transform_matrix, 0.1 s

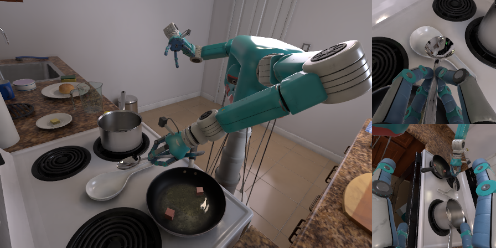R 393 -50 344, -33 86 -39, 93 36 2, 126, tips 0 -73 123, 72 0 123, 0 72 123, -72 0 123. L 418 510 141, 76 2 -65, 48 -69 54, 6, tips 0 12 124, 10 0 123, 0 -8 123, -6 0 122. Camera 334 965 551, -1 -86 -52, -99 -5 10
right matrix: -0.154 0.932 -0.327 0.393 0.356 0.361 0.862 -0.050 0.922 0.017 -0.388 0.344; gripper: 0.126; thumb: 0.000 -0.073 0.123; index: 0.072 0.000 0.123; middle: 0.000 0.072 0.123; ring: -0.072 0.000 0.123
left matrix: 0.441 0.477 0.760 0.418 0.720 -0.693 0.018 0.510 0.536 0.540 -0.649 0.141; gripper: 0.006; thumb: 0.000 0.012 0.124; index: 0.010 0.000 0.123; middle: 0.000 -0.008 0.123; ring: -0.006 0.000 0.122

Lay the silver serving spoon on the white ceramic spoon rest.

right matrix: -0.155 0.932 -0.327 0.392 0.355 0.361 0.862 -0.050 0.922 0.017 -0.387 0.345
left matrix: 0.312 0.581 0.752 0.437 0.781 -0.607 0.146 0.505 0.541 0.542 -0.643 0.138; gripper: 0.000; thumb: 0.000 0.007 0.122; middle: 0.000 -0.003 0.121; ring: 0.009 0.000 0.113
